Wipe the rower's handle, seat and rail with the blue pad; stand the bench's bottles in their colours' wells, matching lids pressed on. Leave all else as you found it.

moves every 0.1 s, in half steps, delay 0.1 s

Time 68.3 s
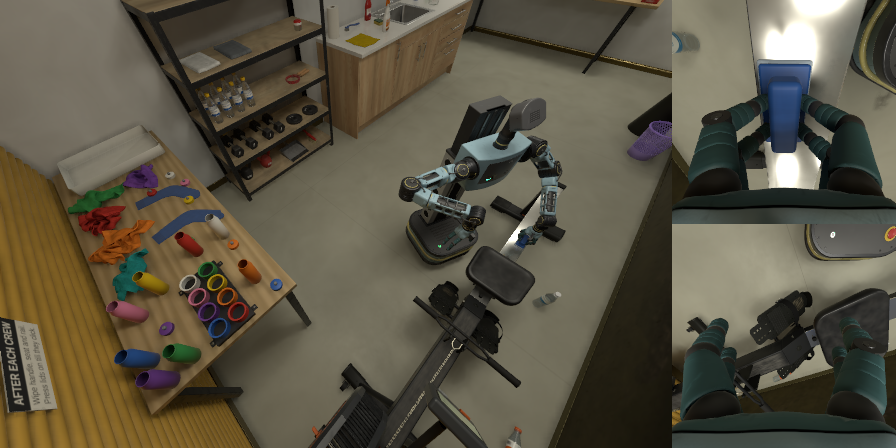C556 R641773404500600500594500535112t519434631i519566631m481566631r481434631e577718445 L797862454500600500430500571023t519520630i519481631m481481631r481520631e803765518

L613506614
L614506615
L614506615
L614506615
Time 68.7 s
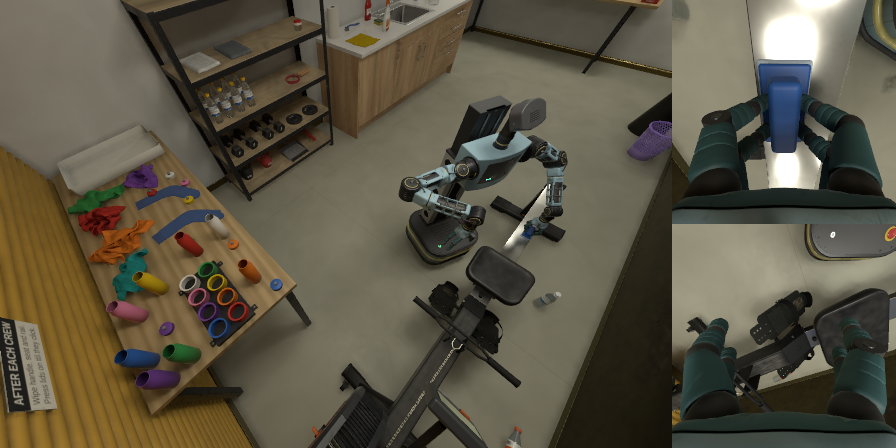C556 R641773404500600500594500535112t519434631i519566631m481566631r481434631e577718445 L812862469500600500430500571023t519520630i519481631m481481631r481520631e809755527

L613506614
L614506615
L614506615
L613504614
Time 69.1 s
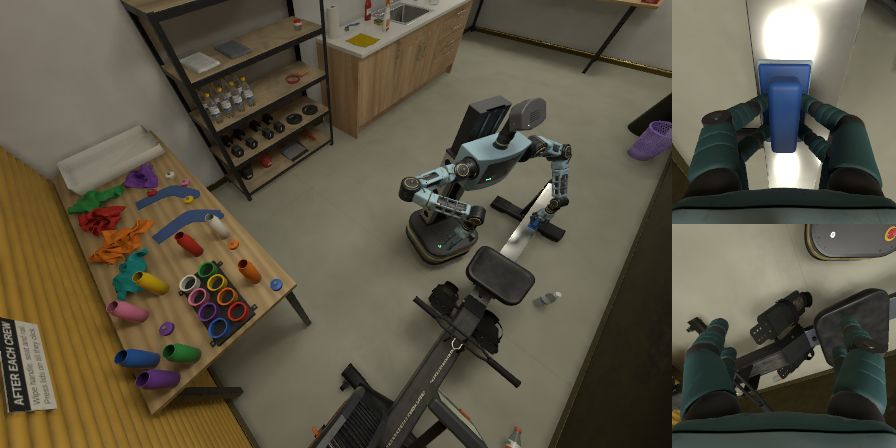C556 R641773404500600500594500535112t519434631i519566631m481566631r481434631e577718445 L831862488500600500430499571023t519520630i519481631m481481631r481520631e811748532

L605504607
L595504597
L577504579i500540476r500457469
L557504562
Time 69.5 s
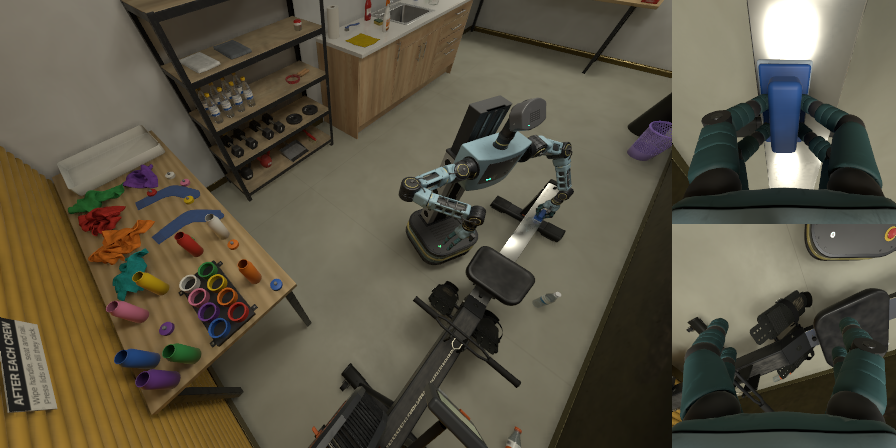C556 R641773404500600500594500535112t519434631i519566631m481566631r481434631e577718445 L848862504500600501430499571023t519520630i519481631m481481631r481520631e811747534

L534504539
hold
hold
L503504506
